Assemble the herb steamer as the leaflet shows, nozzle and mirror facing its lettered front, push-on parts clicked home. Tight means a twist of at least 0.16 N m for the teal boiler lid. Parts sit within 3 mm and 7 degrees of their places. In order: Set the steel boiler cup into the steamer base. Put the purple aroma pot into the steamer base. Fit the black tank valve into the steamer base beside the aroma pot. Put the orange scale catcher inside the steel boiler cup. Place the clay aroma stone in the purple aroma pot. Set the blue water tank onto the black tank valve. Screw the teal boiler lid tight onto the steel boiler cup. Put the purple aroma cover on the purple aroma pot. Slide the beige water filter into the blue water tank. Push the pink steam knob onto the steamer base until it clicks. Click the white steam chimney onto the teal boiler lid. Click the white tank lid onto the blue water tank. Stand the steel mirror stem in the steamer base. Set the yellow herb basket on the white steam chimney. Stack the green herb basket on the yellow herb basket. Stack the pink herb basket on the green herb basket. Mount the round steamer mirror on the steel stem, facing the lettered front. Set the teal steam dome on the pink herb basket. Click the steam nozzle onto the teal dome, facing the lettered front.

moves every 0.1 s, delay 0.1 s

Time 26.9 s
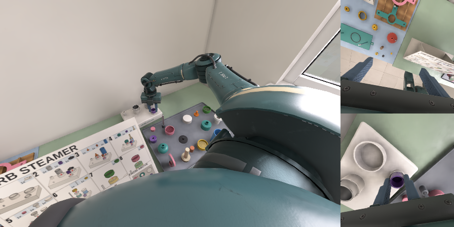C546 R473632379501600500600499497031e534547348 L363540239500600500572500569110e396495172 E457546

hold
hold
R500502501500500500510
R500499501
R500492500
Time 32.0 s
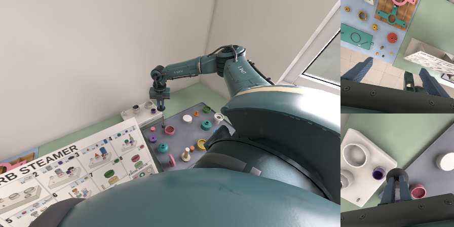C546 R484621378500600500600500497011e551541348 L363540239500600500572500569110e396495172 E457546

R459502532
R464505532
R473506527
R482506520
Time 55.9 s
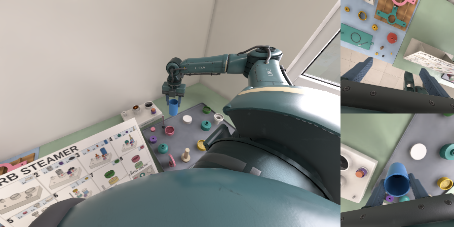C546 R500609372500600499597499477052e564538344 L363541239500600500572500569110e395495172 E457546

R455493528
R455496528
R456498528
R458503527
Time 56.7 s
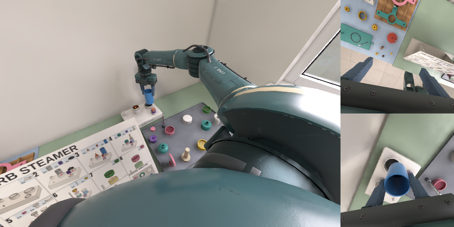C546 R465610394500600500597499477052e520543346 L363541239500600500572500569110e396495172 E457546

hold
hold
hold
hold
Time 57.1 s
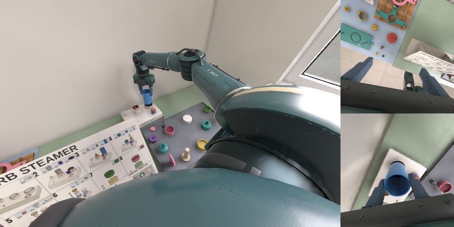C546 R463611395500600500597500477052e519544346 L363540239500600500572500569110e396495172 E457546

R500506500
R500512500
R500514500
R500512500501500499500
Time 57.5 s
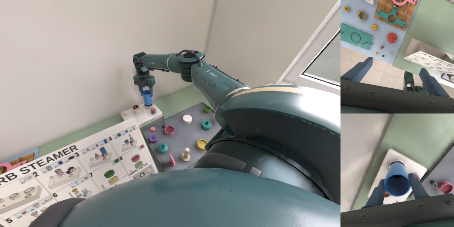C546 R463613395500600500597500477052e518545346 L363540239500600500572500569110e396495172 E457546

R500507500
R500503500500500500500
hold
hold
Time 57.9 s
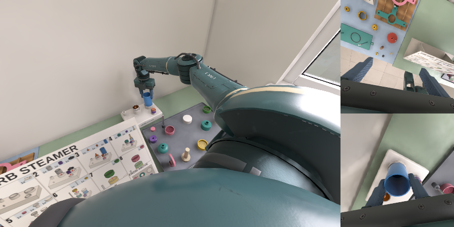C546 R463617395501600501597499477052e518547346 L363541239500600500572500569110e396495172 E457546

R500505500
R500510500
R500508500
R500503500
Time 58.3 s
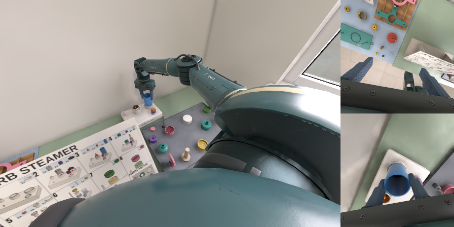C546 R463619395501600501597499477052e517548345 L363541239500600500572500569110e396495172 E457546

hold
hold
R500501500500500500510
R500499500
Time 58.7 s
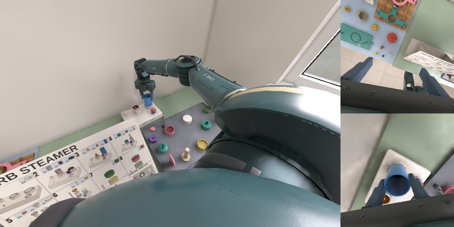C546 R463619395501600501597499477053e517548345 L363541239500600500572500569110e396495172 E457546

R500491500
R500481500499500501500
R502477500
R505479499
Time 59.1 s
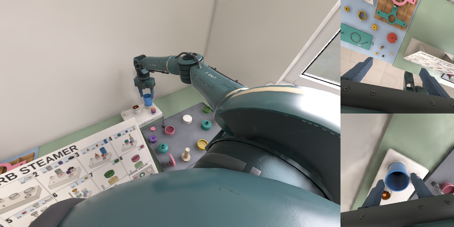C546 R463614395500600500597500477062e518546346 L363541239500600500572500569110e396495172 E457546

R515483494
R526486489500500500509
R538492485
R544498481e555490501
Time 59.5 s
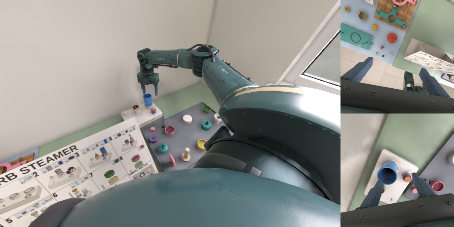C546 R472607392500600500597500477071e529541348 L363541239500600500572500569110e396495172 E457546

R547504480
R547509479
R546513479
R546515479
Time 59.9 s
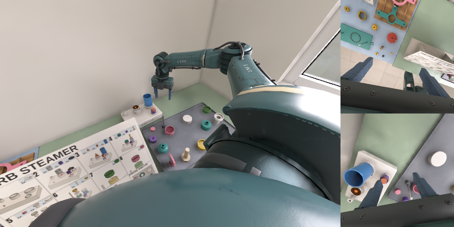C546 R492610383500600500597500477071e553539347 L363541239500600500572500569110e396495172 E457546

R545516479
R545517480
R545518481500500499500
R545518481
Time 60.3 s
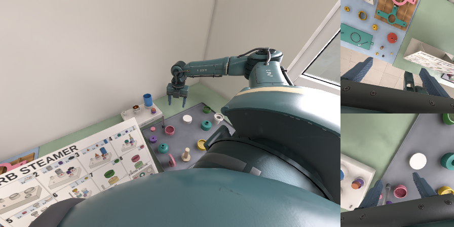C546 R512617374500600500597500477071e574541340 L363541239500600500572500569110e396495172 E457546

R545517481
R546516482
R547515483
R547514484500500500500
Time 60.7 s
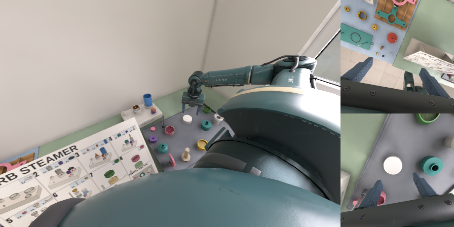C546 R533624365500600500597500477071e590543329 L363541239500600500572500569110e395495172 E457546

R545513485e526500469
R540512486e521502470
R532510489
R521508492
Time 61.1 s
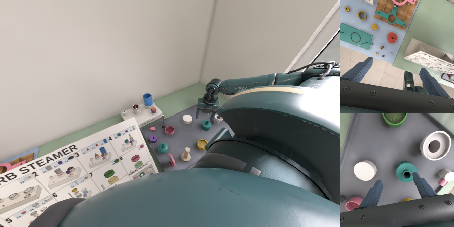C546 R551629359500600500597500477071e602542316 L363540239500600500572500569110e396495172 E457546

R511505495
hold
hold
hold
R501507500
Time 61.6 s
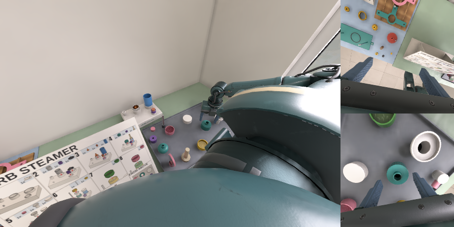C546 R555631357500600500597500477071e604542312 L363540239500600500572500569110e396495172 E457546

R501515500
R501520500
R500521500
R500518500
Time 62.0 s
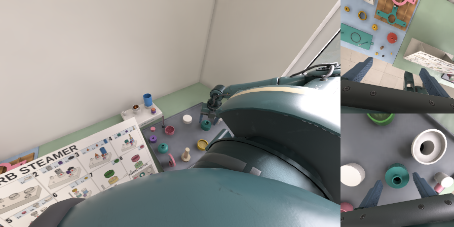C546 R556637357500600500597500477071e603542314 L363540239500600500572500569110e396495172 E457546

R500512500
R500506500
hold
hold
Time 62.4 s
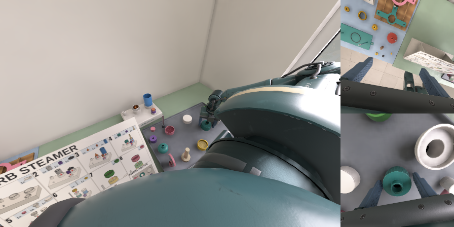C546 R556642357500600500597500477071e601542318 L363540239500600500572500569110e396495172 E457546

R500500500500500500479
hold
hold
hold
hold
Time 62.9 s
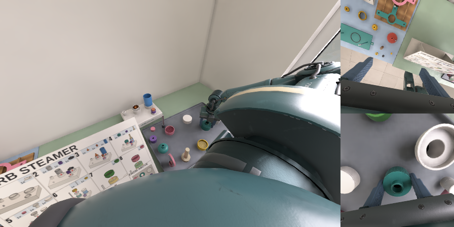C546 R556642357500600500597500477058e601542318 L363540239500600500572500569110e396495172 E457546

hold
R500500499500500500491
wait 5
R497492502
R492485504500498500500
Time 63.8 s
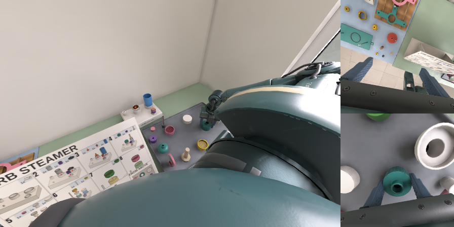C546 R555641357500600500597500477057e601542317 L363540239500600500572500569110e396495172 E457546

R483479508500496500500
R474475513500494500500
R465475517500492500500
R459478519500490500500
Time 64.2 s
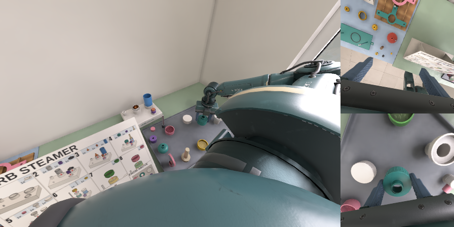C546 R545631362500600500599500486057e597542322 L363540239500600500572500569110e396495172 E457546

R454481518500489500500
R451484515500488500500
R450487512501487500500e466497529
R449489509500487500500e464496527
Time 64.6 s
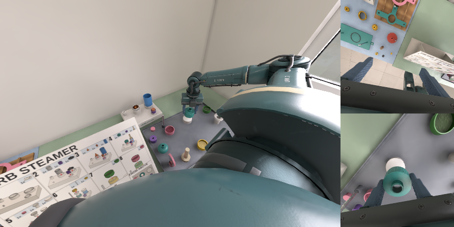C546 R524624369500600500600500504057e584543334 L363541239500600500572500569110e396495172 E457546

R448490507500487500500e461496525
R448491505500486500500
R448491503501486501500
R448493502500486501500
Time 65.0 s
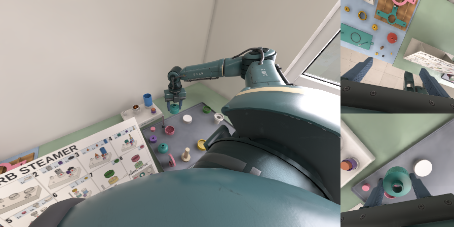C546 R504620372500600500598500522057e570541342 L363540239500600500572500569110e396495172 E457546

R447494501500486500500
R447494501500487500500
R448495501501488500500
R448495502500488500500
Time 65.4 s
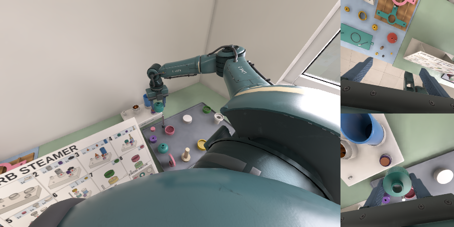C546 R477617372500600500590500544057e545541348 L363540239500600500572500569110e396495172 E457546

R448496505500488500500
R449498508500489501500
R452500512501490501500
R458501516501492500500
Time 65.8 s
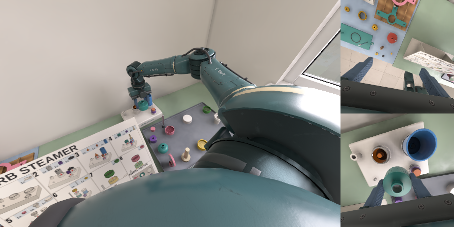C546 R458616375500600499582500557057e527543348 L363540239500600500572500569110e396495172 E457546

R469502518501494500500
R481503516501496500500
R491502510
hold
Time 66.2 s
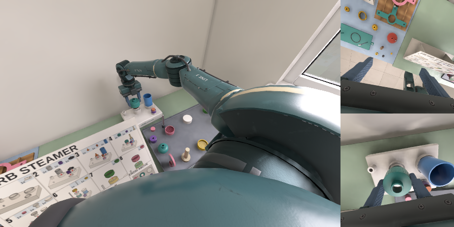C546 R445617381501600500577500564057e508547342 L363540239500600500572500569110e396495172 E457546

hold
hold
hold
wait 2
R501499500
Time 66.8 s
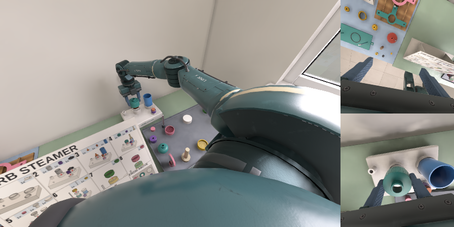C546 R445617382500600500577499564057e506547341 L363540239500600500572500569110e396495172 E457546

hold
hold
hold
R499507501499500500500
R499514501499500501500
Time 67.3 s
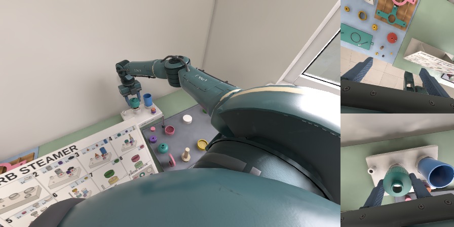C546 R445617382500600500577500563057e506548341 L363540239500600500572500569110e396495172 E457546

R499518500
R500518500
R500515500
R500511500
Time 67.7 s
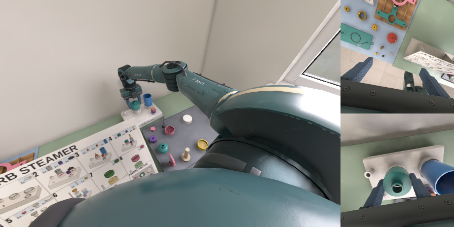C546 R445624382499600499577501564057e505551340 L363540239500600500572500569110e396495172 E457546

R500505500
hold
hold
R499502499
R499501499
